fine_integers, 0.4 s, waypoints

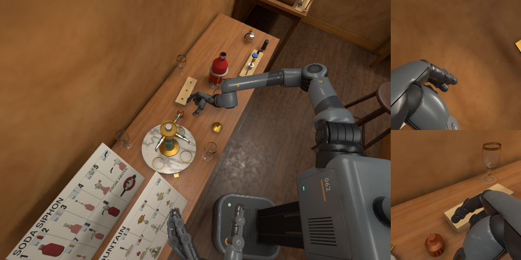R 516 -504 87, 56 32 -76, 40 -91 -9, 43, tips 17 6 124, 27 87 125, 6 44 75, -13 40 67. L 476 54 617, 20 -98 7, -98 -20 -2, 96, tips 17 13 122, 29 -106 123, 6 -107 125, -18 -107 121. Base. Camera 537 85 1012, -5 -44 -90, -99 -10 10
51561,-50369,8657,-27055,-5215,-9487,4329,1695,582,12390,2724,8725,12508,560,4398,7501,-1310,4026,6709,47639,5369,61690,12941,-10772,14021,9600,1685,1263,12196,2906,-10597,12349,560,-10689,12459,-1799,-10703,12099,0,0,0

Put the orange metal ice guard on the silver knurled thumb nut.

53402,-50662,6470,-27083,-5137,-9468,3794,1695,882,12390,2724,8225,12508,560,4399,7511,-1312,4026,6719,47682,5410,61666,12942,-10764,14021,9600,1683,1261,12196,2905,-10594,12350,560,-10686,12460,-1800,-10704,12098,-3,0,0
